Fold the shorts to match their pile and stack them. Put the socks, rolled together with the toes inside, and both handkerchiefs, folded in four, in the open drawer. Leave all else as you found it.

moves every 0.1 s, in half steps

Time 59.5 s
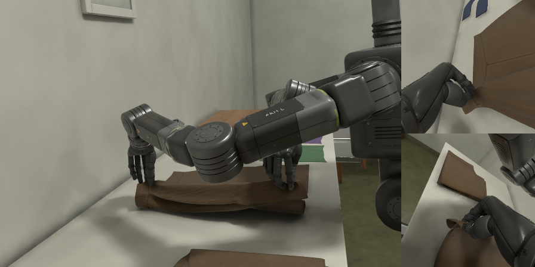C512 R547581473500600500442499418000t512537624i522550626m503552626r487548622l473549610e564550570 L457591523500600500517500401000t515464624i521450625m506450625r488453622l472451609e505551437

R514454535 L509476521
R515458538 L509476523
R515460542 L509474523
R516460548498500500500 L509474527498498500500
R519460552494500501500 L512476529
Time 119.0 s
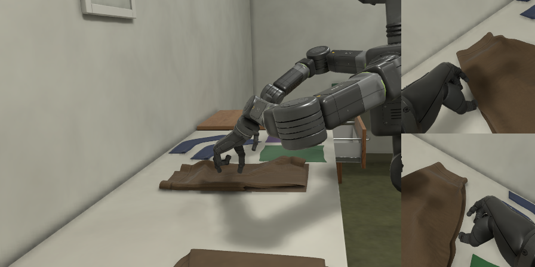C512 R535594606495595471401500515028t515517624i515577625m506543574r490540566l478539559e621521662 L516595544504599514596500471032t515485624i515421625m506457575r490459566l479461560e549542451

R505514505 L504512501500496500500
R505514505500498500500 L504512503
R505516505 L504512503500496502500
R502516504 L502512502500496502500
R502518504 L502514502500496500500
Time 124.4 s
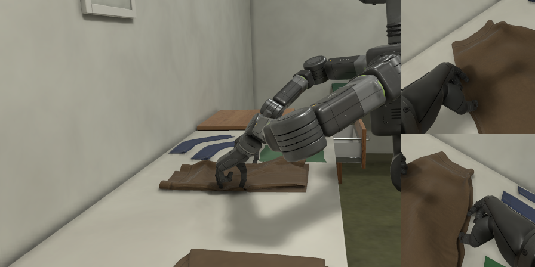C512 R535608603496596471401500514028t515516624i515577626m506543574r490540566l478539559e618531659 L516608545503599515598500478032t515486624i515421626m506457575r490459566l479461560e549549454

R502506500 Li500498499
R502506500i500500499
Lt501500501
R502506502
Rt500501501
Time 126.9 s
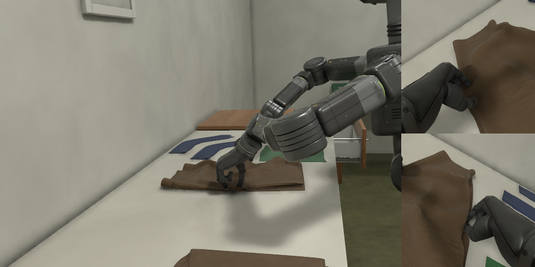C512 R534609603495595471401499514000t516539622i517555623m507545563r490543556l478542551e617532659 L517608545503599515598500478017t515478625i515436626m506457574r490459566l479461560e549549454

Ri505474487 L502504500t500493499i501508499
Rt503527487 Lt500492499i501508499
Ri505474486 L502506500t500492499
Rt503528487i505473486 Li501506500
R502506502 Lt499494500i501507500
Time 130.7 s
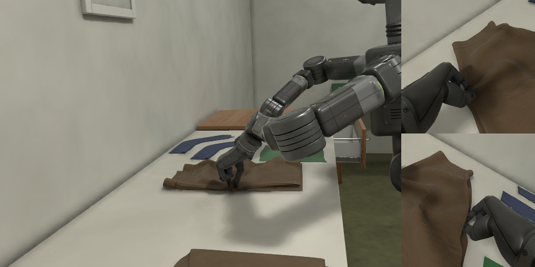C512 R534607603496596471401500515000t516539623i517554624m507545562r490543556l478542551e618531660 L517607545504599515598500478000t516467624i517449625m506455563r490457556l478458551e549548454

R504466500t501516495i502485494m500500499 L502466498
R504464501t501513496i502488495 L502466498
R502466502t501514495i502487495 L502466500
R502468502500500498500m500500501 L502468502498500500500
R502472502i502486495 L502472500
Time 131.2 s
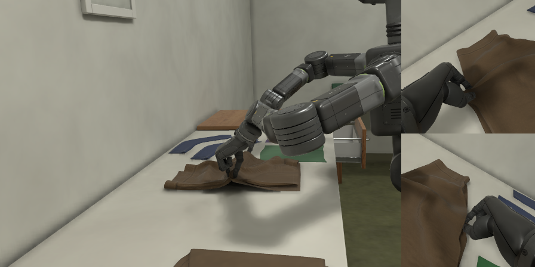C512 R535598603496596471401501515000t516539623i516555625m507545562r490543555l478542550e619525661 L517598545503599514598500478000t516467624i517449625m506455563r490457556l478458551e548545453

R502476502e500478498 L502476500
R502486502 L502486500
hold
hold
R502498500
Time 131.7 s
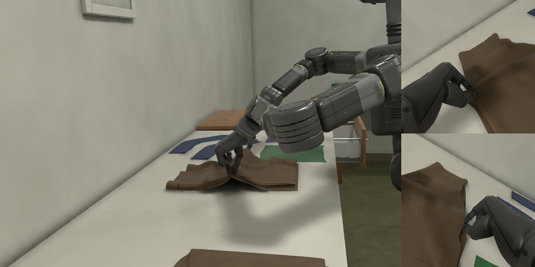C512 R535596603497596471401501515000t516538624i516555625m507545563r490543555l478542550e619522660 L516595545503599514598500478000t516466624i517449625m506455563r490457556l478458551e548544453

hold
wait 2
R502484502 L502484500
R502470504 L502470500
R502458504500502502500 L502458500
R504456503 L502456502
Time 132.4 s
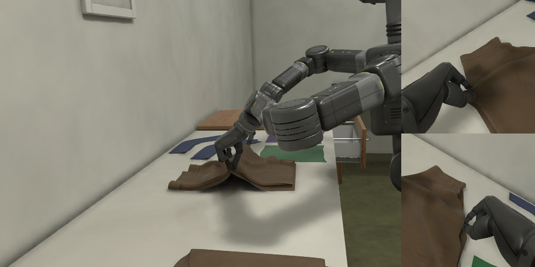C512 R534591604496596471401501515000t516538624i516555625m507545563r490543555l478542550e620520661 L516590545503599514598500478000t516466624i517449625m506455563r490457556l478458551e548543453

R504452501 L502454500
R502448502e506466499 L502450500
R502446502e508462499 L502446500
R502444502 L502444500
R502442502500498502500 L502442500
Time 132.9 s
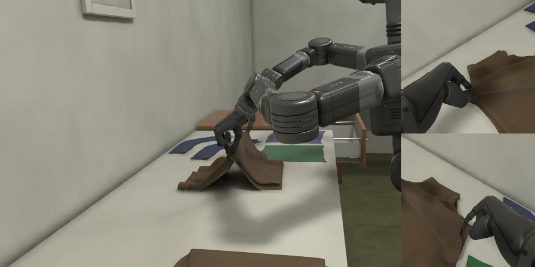C512 R535579604496596471401500516000t516538624i516555625m507545563r490543555l478542550e622512661 L516579545503599514598500478000t516466624i517449625m506455563r490457556l478458551e547539454

R504440500 L504440498e496474499
R504438500 L504438498
R502438500 L506438497500498500500
R502438500 L505440495
R504440498 L507440495500498500500
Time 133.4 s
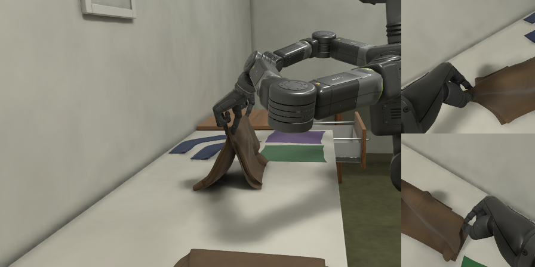C512 R535562604495596471401499515000t516539624i516555625m507545563r490543555l478542550e625505661 L517562544503599514598500479000t516466624i517449625m506455563r490457556l478458551e546533454

R503440496500498500500e505468491 L509440493
R503442496 L509442493500498500500
R503444496 L509446493
R503448496 L509448493500498502500
R503452496 L509450493
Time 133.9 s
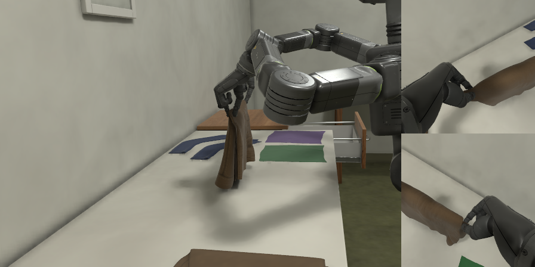C512 R535549602495596471401500514000t516539624i516555625m507545563r490543555l478542550e626498659 L518550542503599515598500480000t516466624i517449625m506455563r490457556l478458551e545528455

R503456494 L511452493500498500500
R503460494500498500500 L509458493
R503464496 L507466495
R502476498 L506476497
hold
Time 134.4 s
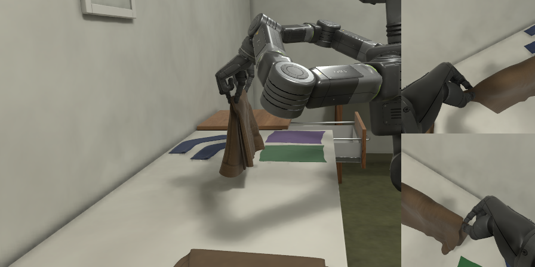C512 R535539601496596471401500513000t516539624i516555625m507545563r490543555l478542550e626495658 L520539540503599515598500482000t516466624i517449625m506455563r490457556l478458551e544525457

hold
R504498501
hold
hold
hold
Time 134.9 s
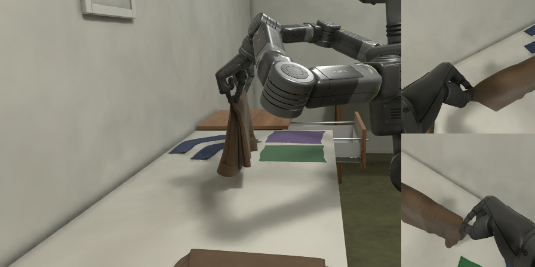C512 R535539601496596471401500513000t516539624i516555625m507545563r490543555l478542550e626495658 L520539540503599515598500482000t516466624i517449625m506455563r490457556l478458551e544525457

hold
hold
hold
hold
hold
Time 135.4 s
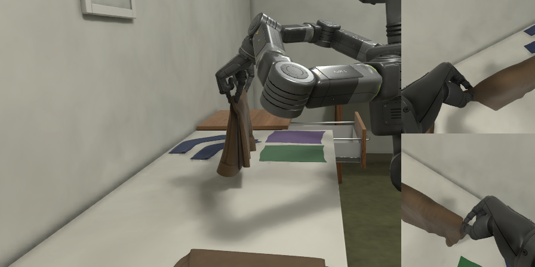C512 R535539601496596471401500513000t516539624i516555625m507545563r490543555l478542550e626495658 L520539540503599515598500482000t516466624i517449625m506455563r490457556l478458551e544525457

hold
hold
hold
hold
hold
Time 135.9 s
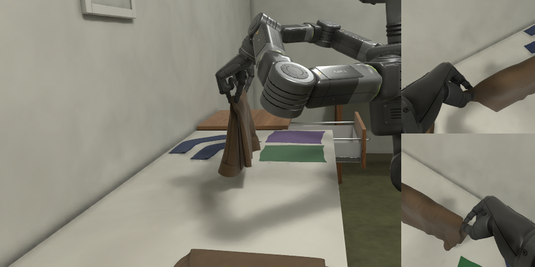C512 R535539601496596471401500513000t516539624i516555625m507545563r490543555l478542550e626495658 L520539540503599515598500482000t516466624i517449625m506455563r490457556l478458551e544525457

hold
hold
hold
B500501501
B501505507
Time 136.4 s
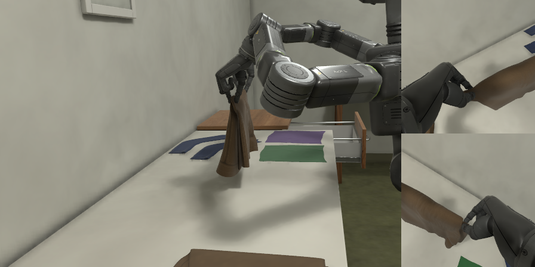C512 R535539601496596471401500513000t516539624i516555625m507545563r490543555l478542550e626495658 L520539540503599515598500482000t516466624i517449625m506455563r490457556l478458551e544525456

B502512517
B503519527
B505526537
B506533546
B506539555
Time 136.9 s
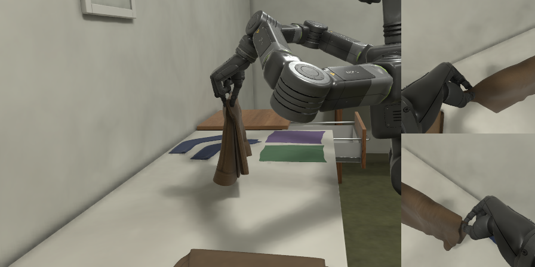C512 R525539583498596471400499504000t516539624i516555625m507545563r490543555l478542550e607495646 L516539522501599515600500491000t516466624i517449625m506455563r490457556l478458551e547525437

L501498496500500500500 B506544562
B506548568
B507552574
B507555578
B507557581
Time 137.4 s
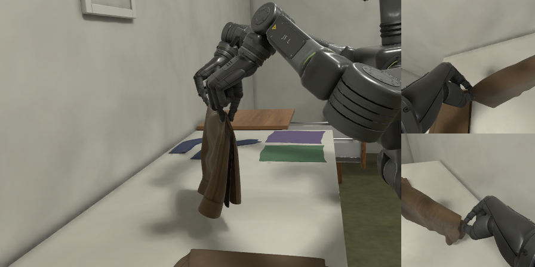C512 R503539524506596472403500477000t516539624i516555625m507545563r490543555l478542550e568495610 L511539462497599515598500518000t515466624i517450625m506455563r490457556l478458551e563525392

B507558583
R504496501 B507559584
B507558581
Lt505464483 B507556579
B507554577
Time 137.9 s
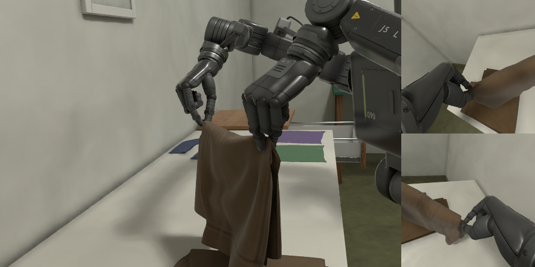C512 R499539454515596475414500449000t517539624i516555625m507545563r490543555l478542550e536495556 L525539398493599513589500546000t514466624i517450625m506455563r490457556l478458551e596525347

B507551572
Rt500516494i503484493 B506546565
Rt501519492i504481491 B506542559
Rt500514495i503485494 B505536552
Rt500517494i503483493 B505530543
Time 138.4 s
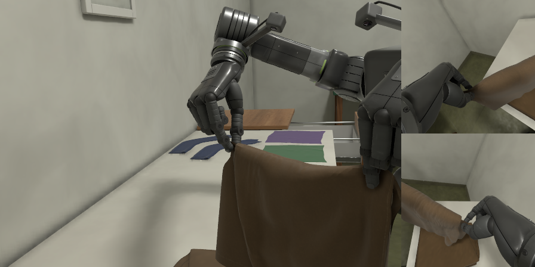C512 R511539402520596479428500430000t517539624i516555625m507545563r490543555l478542550e523495509 L550539353490599512575500566000t514466624i517450625m506455563r490457556l478458551e630525320

Rt500518493i503482492 B504524534
Rt500517493 B503517524
Rt500521491i504478490 B502509514
Rt501524489i505475488
Rt502527487i506472486
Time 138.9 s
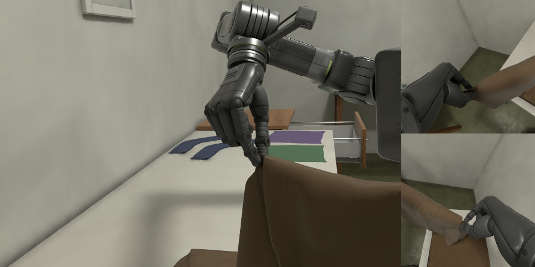C512 R518539385521596481434500425000t518540624i517555625m507545563r490543555l478542550e521495493 L560539339489599511570500572000t514466624i517450625m506455563r490457556l478458551e642525313

Rt502530485i506469483
Rt501525488i505474487
Rt500518493i504482492m500500499
Rt499515495i503485494
hold
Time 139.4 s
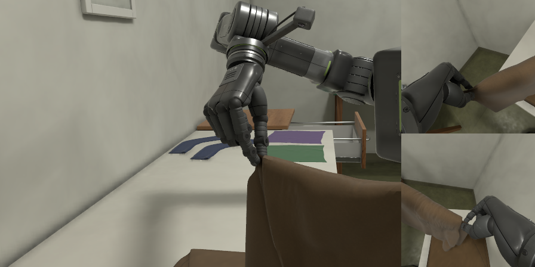C512 R518539385521596481434500425000t517539624i516555625m507545562r490543555l478542550e521495493 L560539339489599511570500572000t514466624i517450625m506455563r490457556l478458551e642525313

hold
Rt499515494i502483493m500500501
hold
hold
hold
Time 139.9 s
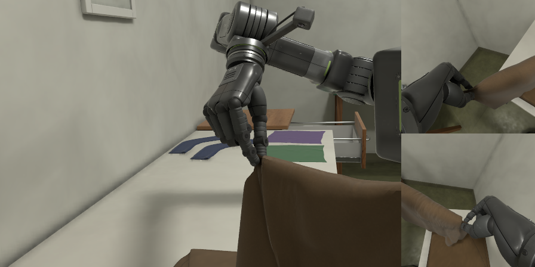C512 R517539385522596481434500425000t517540624i516555626m507545563r490543555l478542550e521495493 L559539340489599510570500572000t514466624i517450625m506455563r490457556l478458551e642525313

hold
hold
hold
hold
hold
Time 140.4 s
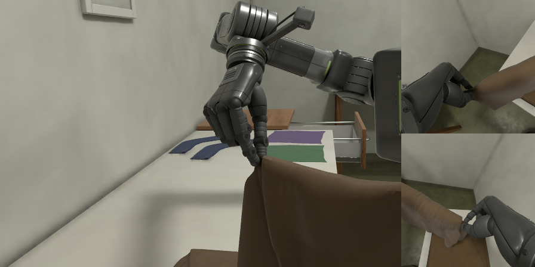C512 R517539385522596481434500425000t517540624i516555625m507545563r490543555l478542550e521495493 L559539340489599510570500572000t514466624i517450625m506455563r490457556l478458551e642525313

hold
hold
hold
hold
hold
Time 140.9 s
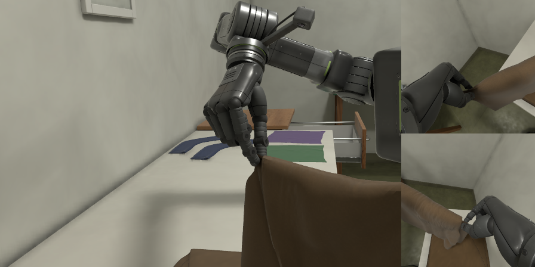C512 R517539385522596481434500425000t517540624i516555625m507545563r490543555l478542550e521495493 L559539340489599511570500572000t514466624i517450625m506455563r490457556l478458551e642525313

Li508535478
hold
hold
hold
hold
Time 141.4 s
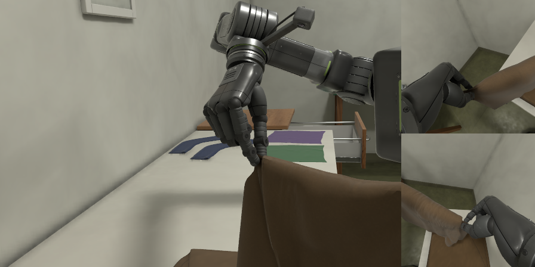C512 R517539385522596481434500425000t517540624i516555625m507545563r490543555l478542550e521495493 L559539340489599511570500572000t514466624i517449625m506455563r490457556l478458551e642525313

hold
hold
hold
hold
hold
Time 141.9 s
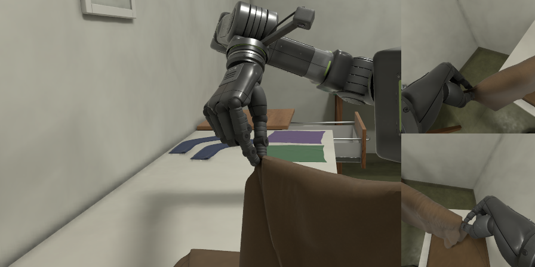C512 R517539385522596481434500425000t517540624i516555625m507545563r490543555l478542550e521495493 L559539340489599511570500572000t514466624i517449625m506455563r490457556l478458551e642525313

hold
hold
hold
hold
hold
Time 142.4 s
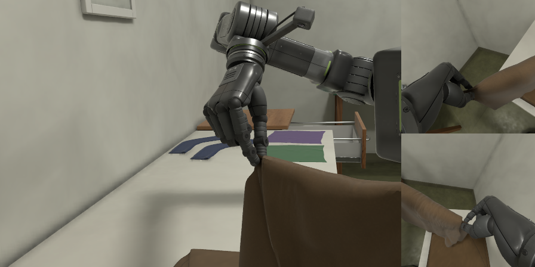C512 R517539385522596481434500425000t517540624i516555625m507545563r490543555l478542550e521495493 L559539340489599511570500572000t514466624i517449625m506455563r490457556l478458551e642525313

hold
hold
hold
hold
R488496501500496500500 L495494507500498500500
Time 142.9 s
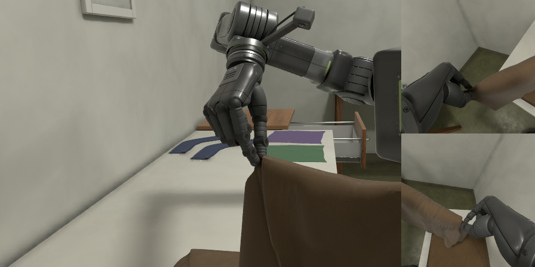C512 R517539385522596481434500425000t517540624i516555625m507545563r490543555l478542550e521495493 L559539340489599511570500572000t514466624i517449625m506455563r490457556l478458551e642525313

R472492499500494500500 L487492512500496500500
R462490499500492500500 L480490517498494498500
R457490497500490502500 L476490519498494498500
R453492498500490502500 L476490521498494500500
R451490496500488502500 L475490523500494500500
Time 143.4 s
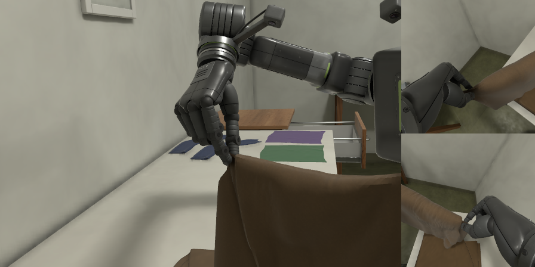C512 R507538384522596483440500420000t517540624i516555625m507545563r490543555l478542550e519499491 L554538343489599509566500575000t513466624i517449625m506455563r490457556l478458551e633523314

R449492496500488502500 L473492526500492498500e459482509
R447492494500488502500 L469492528498492498500e457468513
R445494495502488502500 L467492528498492500500e465464512
R443494493502486502500 L467494530500492500500e465464514
R445498493500486502500 L467496530500492500500e460466519
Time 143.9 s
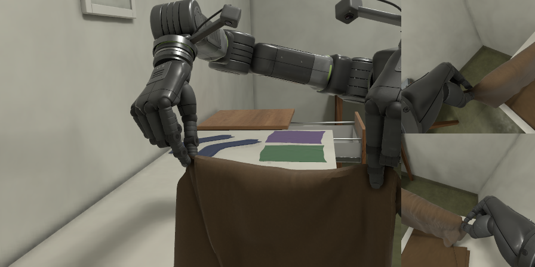C512 R492537382523596488451501413000t517540624i516555625m507545563r490543555l478542550e518504483 L545537350490599508560500580000t513466624i517449625m506455563r490457556l478458551e623516318

R445498495498488502500t499517493i503482492 L467498530498492500500e460466521
R447498494500488502500t499515494i503483493 L468500532498492500500e464464521
R449498494500488502500t500517493i504482492 L470498532500494500500e467466524
R455502495500488504500t500520491i504478490 L471500530500494498500e463478523
R457500495500490504500t499519492i501480491 L473500529500494500500e461488523
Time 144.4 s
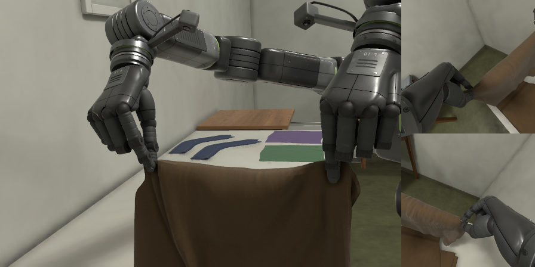C512 R478537380523597490461500408000t517540624i522554625m507545563r490543555l478542550e520508469 L536537358490599507555500583000t513466624i517449625m506455563r490457556l478458551e613508323

R463500496500492502500t500520492i497480491 L477500527500494500500e468482522
R474500499500494502500t501518493i499481492 L482500520e482474518
R488498501t500515494i498485493 L490498515500498500500
R497500504i503484493
Rt503517494i503483493
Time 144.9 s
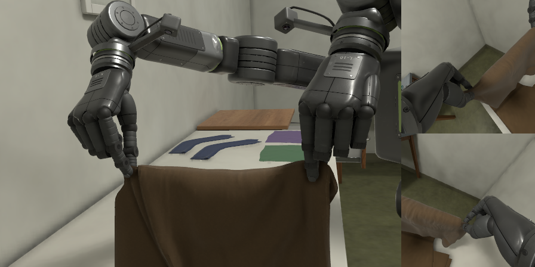C512 R473538379523597491465500406000t513540624i517555625m507545563r490543555l478542550e527509454 L532538362490599507553500585000t513466624i517449625m506455563r490457556l478458551e608504327

Rt504521492i504479491
R503496506500500500500t505524489i505476488
Rt505527487i505472486
Rt506531485i507470483
Rt506533483i507467481
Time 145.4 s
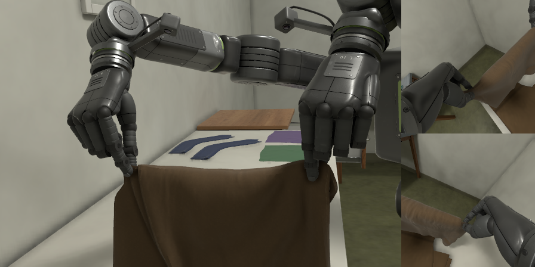C512 R473538379523597491465500406000t514540624i517554626m507545563r490543555l478542550e528509453 L532538362490599507553500585000t513466624i517449625m506455563r490457556l478458551e608503327

R503498506
hold
hold
hold
hold
